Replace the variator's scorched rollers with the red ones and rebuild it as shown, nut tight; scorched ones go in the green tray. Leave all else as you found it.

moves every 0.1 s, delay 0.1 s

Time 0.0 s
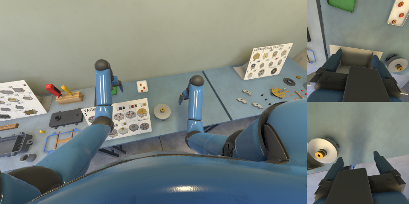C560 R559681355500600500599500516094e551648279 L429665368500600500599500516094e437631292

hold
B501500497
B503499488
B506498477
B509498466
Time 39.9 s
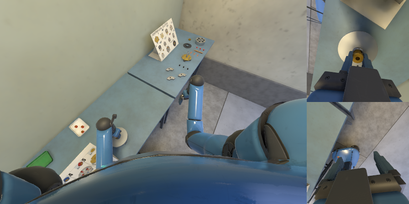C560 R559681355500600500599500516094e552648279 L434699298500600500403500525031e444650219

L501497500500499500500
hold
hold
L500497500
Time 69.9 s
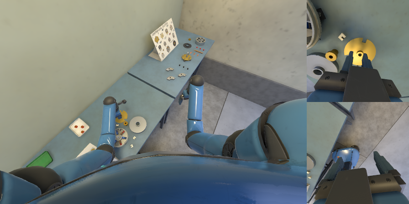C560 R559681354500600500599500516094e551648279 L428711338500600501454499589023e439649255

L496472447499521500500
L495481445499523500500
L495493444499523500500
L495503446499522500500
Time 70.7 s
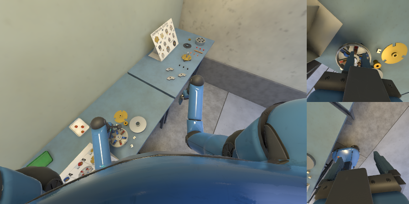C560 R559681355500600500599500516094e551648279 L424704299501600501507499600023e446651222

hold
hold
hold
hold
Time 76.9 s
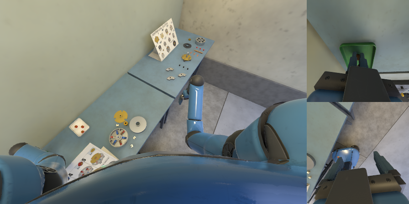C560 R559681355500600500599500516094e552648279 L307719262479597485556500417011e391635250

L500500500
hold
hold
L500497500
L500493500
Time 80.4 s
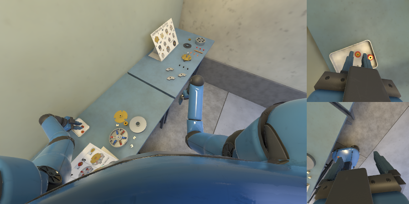C560 R559681355500600500599500516094e552648279 L355718321531594514541500409028e396631269

L500507500
L500504500
hold
hold
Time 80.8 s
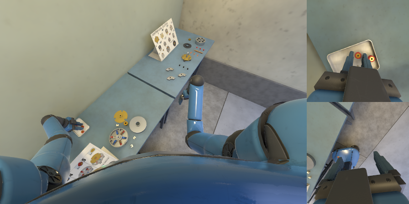C560 R559681355500600500599500516094e551648279 L355720321531594514540500409028e394630271

L500500499500500500481
L500500499
hold
hold
hold
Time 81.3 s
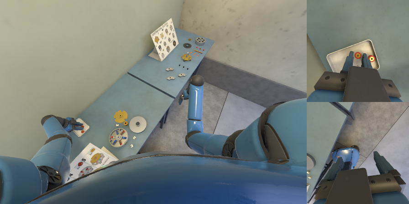C560 R559681355500600500599500516094e551648279 L355720321531594514540500409020e394629271

hold
hold
hold
L500496500
L500492500
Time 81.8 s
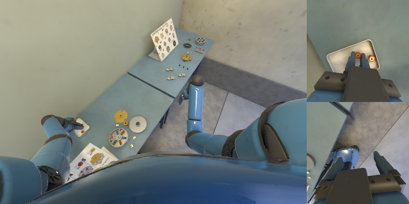C560 R559681355500600500599500516094e552648279 L354720321531594514541500409018e395630270

L500486499
L501482501499501501500
L503484511498503505500
L508489522496506511500
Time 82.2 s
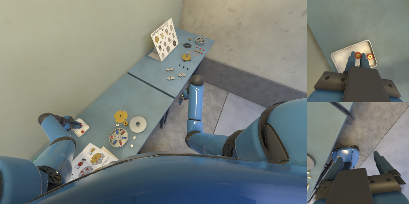C560 R559681355500600500599500516094e552648279 L355713323528595512539500408018e399633269

L513493534493510519500
L519495541491513525500
L524497541492515528500
L528500535494515529500
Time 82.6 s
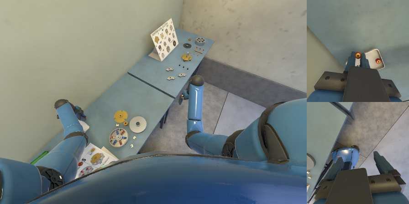C560 R559681355500600500599500516094e552648279 L361711337500600500524500403018e408635275

L532502528497515529500
L534502522498515529500
L538504515499514530500
L542505510501514530500
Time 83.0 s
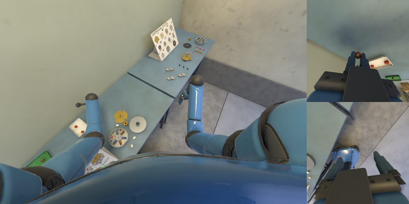C560 R559681355500600500599500516094e551648279 L375712349456590499501500400018e425640276

L545507504503515530500
L546509500504515528500
L539510496504512522500
L527510495503508515500
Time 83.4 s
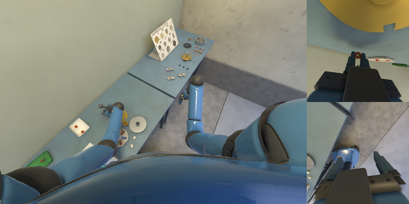C560 R559681355500600500599500516094e551648279 L397716350422560518477500403018e442646267

L513509496502504508500
L503507499
L500505500
L499503500500499499511
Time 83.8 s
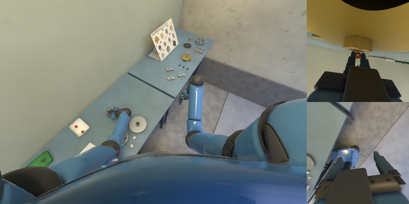C560 R559681355500600500599500516094e551648279 L401719349419554522474500404018e444646267

L500501500500500500500
hold
hold
hold
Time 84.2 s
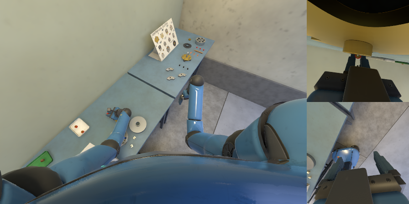C560 R559681355500600500599500516094e551648279 L401719349419554522474500404028e444646268

hold
hold
hold
L500496500
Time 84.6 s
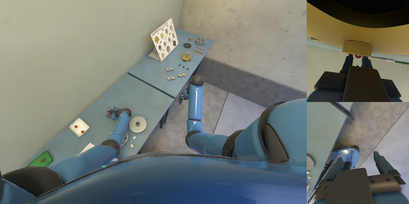C560 R559681355500600500599500516094e552648279 L401720349419554522474500404029e444646268

L500492500
L500487499
L500484499500499499496
L500488500499493496500
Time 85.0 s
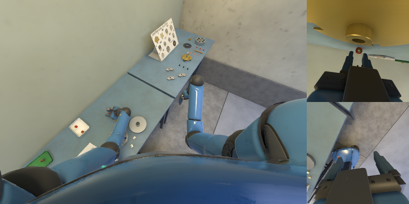C560 R559681355500600500599500516094e551648279 L401714349419555522474500403029e444647264

L500496499498485491500
L500500500499476485500
L500501500500469480500
L501500500502466478500
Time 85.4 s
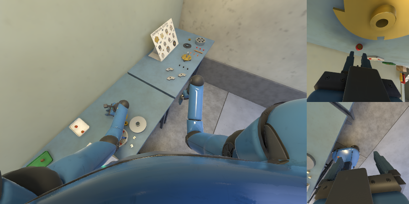C560 R559681355500600500599500516094e551648279 L401714349430571495508501400025e442641277

L501500499504466478500
L501500498507466479500
L501500498511465480500
L500500498513465482500
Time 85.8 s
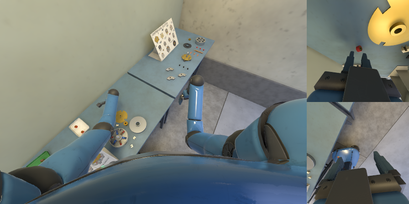C560 R559681354500600500599500516094e551648279 L401714348465590476557501418025e434635287

L500500498515466484500
L501501499517466486500
L501502499518467488500
L500501499515474492500
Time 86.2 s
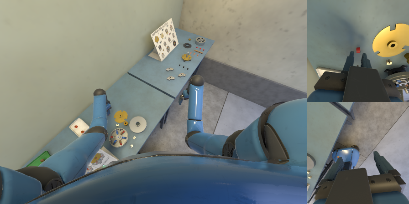C560 R559681354500600500599500516094e552648279 L402714348495599490591500458025e428639279

L501501498511482496500
L501500500506491498500
L500500500
L500500501500500500500
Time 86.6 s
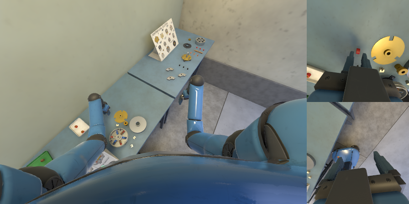C560 R559681355500600500599500516094e551648279 L402714348500600500597500474025e428642274

L500501500
hold
hold
hold
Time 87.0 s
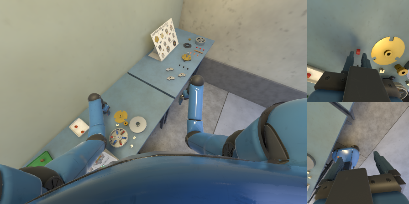C560 R559681355500600500599500516094e552648279 L402715348500600500597500474025e429642273

L500505499
L500510499
L500510500
L500507500
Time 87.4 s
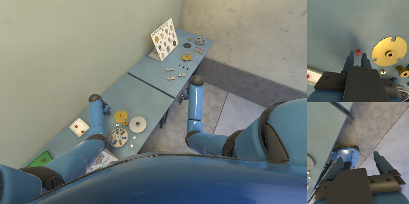C560 R559681355500600500599500516094e551648279 L402718347500600500597500474025e428642274

L500505500
hold
L500501500
L500500500500500500475
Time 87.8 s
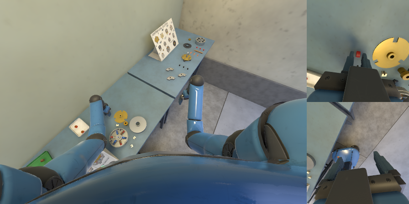C560 R559681355500600500599500516094e551648279 L402720347500600500597500474025e428642274

hold
hold
hold
hold
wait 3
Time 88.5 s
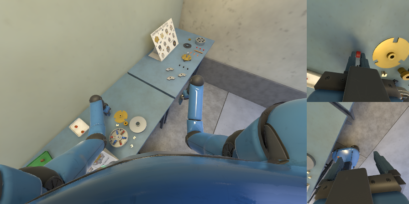C560 R559681355500600500599500516094e551648279 L402720347500600500597500474011e428642275

hold
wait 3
L500495500
L502490499500501500500
L512485494500507500500
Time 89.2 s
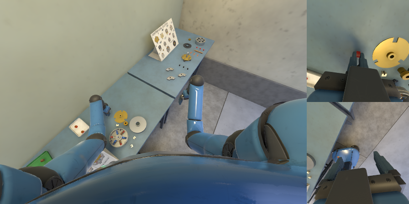C560 R559681355500600500599500516094e551648279 L402719347500600500597500474011e428642274

L524481489500514500500
L535478481500523500500
L542476474500531500500
L540476466500535500500
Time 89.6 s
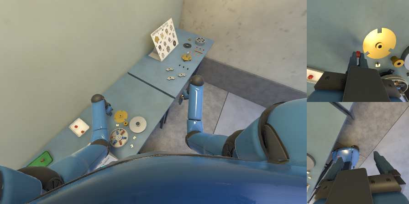C560 R559681354500600500599500516094e552648279 L411711343500600500589500454011e434646266

L534476459499537500500
L525478453499539500500
L516481448499540499500
L504492445499539499500
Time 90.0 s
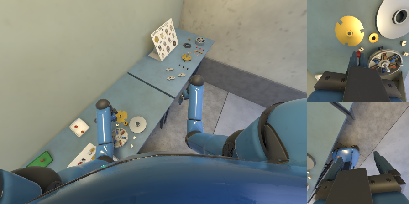C560 R559681355500600500599500516094e551648279 L426699323499600501545501411011e441651242

L496502445499536500500
L492508454500529500500
L492510467500520500500
L495513483499510500500
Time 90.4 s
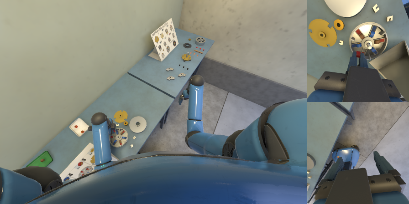C560 R559681355500600500599500516094e551648279 L425700302501600501498501400011e446651224

L498516495
L499514499
L500510500
L500506500
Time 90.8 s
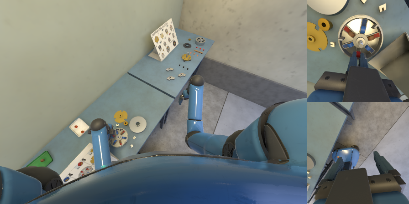C560 R559681355500600500599500516094e551648279 L424706299500600500492500400011e446651222

hold
L500501500
hold
hold
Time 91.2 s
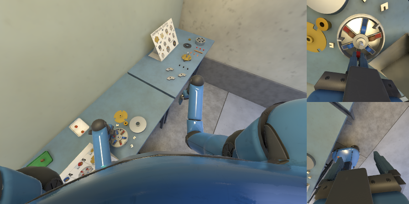C560 R559681355500600500599500516094e551648279 L424707299500600500493500400011e446651223

L500499500
hold
hold
hold
L501502499
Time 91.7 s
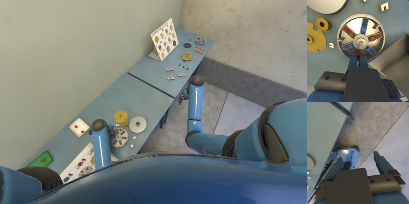C560 R559681355500600500599500516094e551648279 L424707299500600500493500400011e446651222

L501504499
L500503499
L499500498
L500500498
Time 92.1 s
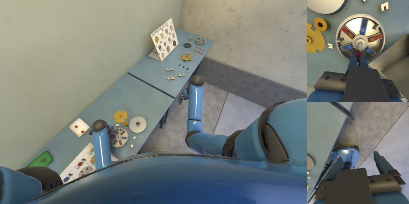C560 R559681355500600500599500516094e551648279 L424709298500600500493500400011e446651222

L500500498
L500502499
L500503500
L500504500
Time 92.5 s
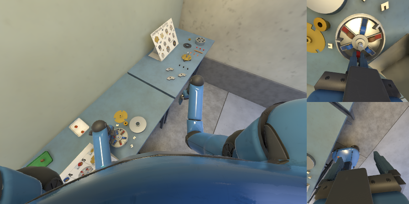C560 R559681355500600500599500516094e551648279 L424709298500600500493500400011e446651222

L500504500
L500503500
hold
hold
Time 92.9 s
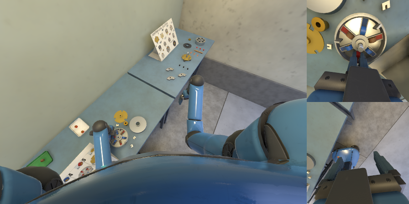C560 R559681355500600500599500516094e551648279 L424711298500600500493500400011e446651222

L500500500501500501510
hold
L500500500500500500500
hold
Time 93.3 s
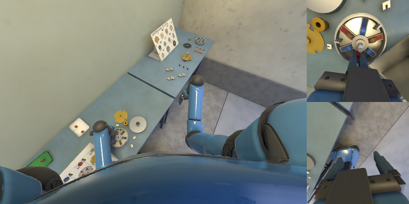C560 R559681355500600500599500516094e551648279 L424711298500600500492500400011e446650221

hold
hold
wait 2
L500496500
L500492500
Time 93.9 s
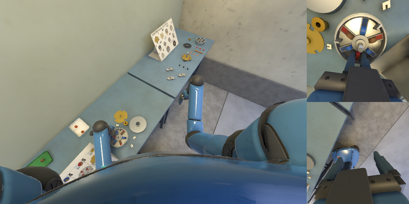C560 R559681355500600500599500516094e551648279 L424711298500600500493500400021e446650222

L500487500
L501482500500499500503
L505478502500491500500
L510476505500481500500
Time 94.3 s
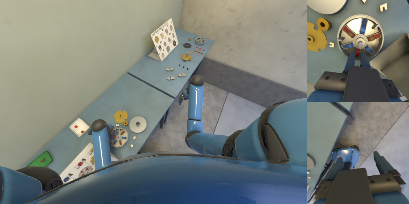C560 R559681355500600500599500516094e551648279 L424705298500600500493500400021e446651222

L516480508500468500500
L521487510500458499500
L524498511500455499500
L523509511500455499500
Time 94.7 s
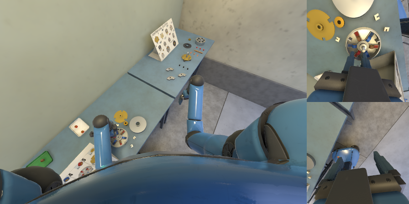C560 R559681355500600500599500516094e551648279 L431697302500600501538501407024e444651224

L518518509500463500500
L512522506500475500500
L507522503500487499500
L502519501
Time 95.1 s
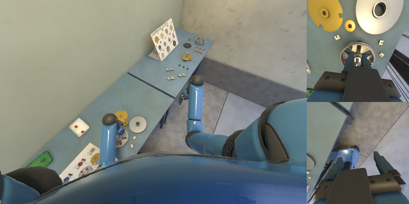C560 R559681355500600500599500516094e551648279 L439705306499600500582500442024e443651226

L500513500
L500508499
L500505499
L500503500500500500476
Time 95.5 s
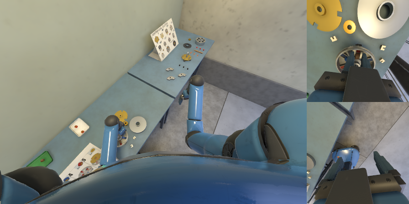C560 R559681355500600500599500516094e551648279 L440710306500600500582500443024e443651226

hold
hold
hold
hold
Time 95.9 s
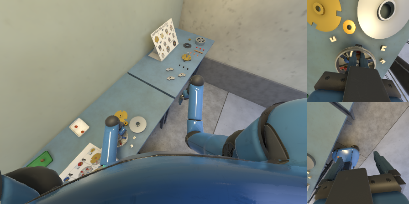C560 R559681355500600500599500516094e551648279 L440711306500600500582500443011e443651226

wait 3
L500497500
L500494500
L500490500
L500486500
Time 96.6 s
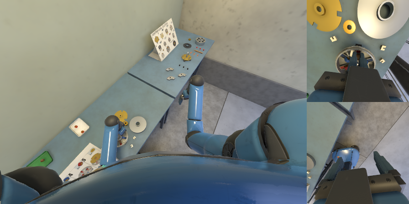C560 R559681355500600500599500516094e551648279 L440709306500600500582500443011e443651226

L500482499
L497478499
L484472499499501501500
L469467498
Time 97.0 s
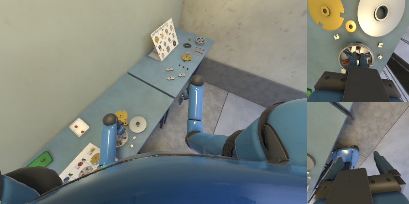C560 R559681355500600500599500516094e551648279 L438700306500600500582500443011e443651227

L456467495499502502500
L448469492500503503500
L444471489503503505500
L443473487504503508500
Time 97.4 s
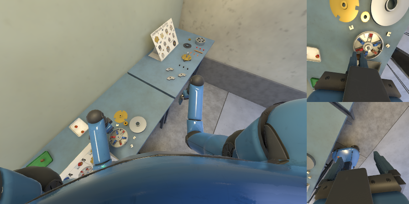C560 R559681355500600500599500516094e551648279 L421687304498600500580502441011e444651230

L443476485504503509500
L442478483502502509500
L442480482500502509500
L442482480498502509500
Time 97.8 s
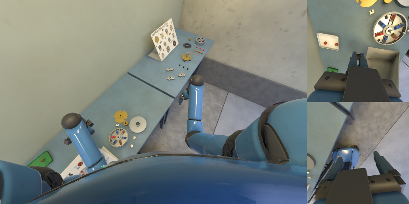C560 R559681355500600500599500516094e551648279 L393675297486599507577515438011e443652235

L441485478497502508500
L441488476495502507500
L442491474494502505500
L442493472493502503500
